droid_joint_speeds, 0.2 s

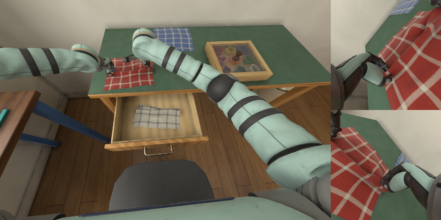R joints 81 14 -49 69 58 -100 90, 644 38 840, 0 -1 -100, 100 0 0, 0, tips 11 41 101, 17 39 102, 4 46 104. L joints 95 63 -97 95 65 -54 90, 638 220 810, 4 0 -100, -100 0 -4, 12, tips 13 -30 101, 17 -52 103, 4 -57 104. Torso joints 164. Base. Head -5 50. Camera 186 -6 1256, 45 -6 -89, -9 -100 2

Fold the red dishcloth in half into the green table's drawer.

[0.00, 0.00, 0.00, 0.01, 0.00, -0.01, 0.01, 1.00, 0.000, 0.000, 0.000, 0.000, 0.000, 0.000, 0.000, 0.000, 0.000, -0.01, 0.00, 0.00, 0.01, -0.02, 0.00, 0.01, 0.65, 0.000, 0.000, 0.000, 0.000, 0.006, 0.001, 0.000, 0.012, -0.004, 0.000, 0.000, 0.000, 0.00, 0.00, 0.00]
